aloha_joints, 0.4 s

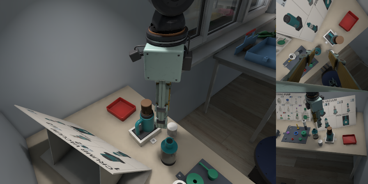R joints 29 46 81 0 53 -158, 817 -445 220, 1 -1 -100, -78 -62 0, 65. Torso joints 150. Camera 1076 -194 608, -43 -64 -64, -78 61 -8
[0.514, 0.798, 1.406, -0.004, 0.930, -2.752, 0.37, 0.150]

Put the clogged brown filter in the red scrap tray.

[0.604, 0.857, 1.289, -0.003, 0.995, -2.843, 0.35, 0.150]
